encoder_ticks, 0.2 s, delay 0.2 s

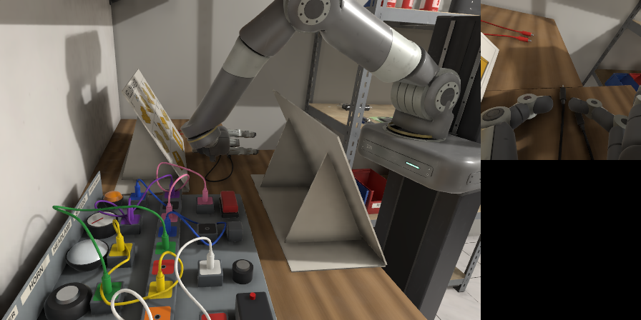R joints 6 58 -27 99 -66 61 -159, 413 -449 885, -49 -72 -49, -87 46 20, 23, tips 0 -24 158, 30 123 159, 0 22 160, -30 125 157. Torso joints 770. Base. Camera 813 504 1267, -42 -82 -38, -90 43 6
2118,2707,1745,3178,1296,2745,242,23,0,-24,158,30,123,159,0,22,160,-30,125,157,770,0,0,2048

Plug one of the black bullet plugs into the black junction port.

2130,2717,1737,3199,1282,2699,288,23,0,-23,158,30,126,156,0,23,160,-30,125,157,770,0,0,2048
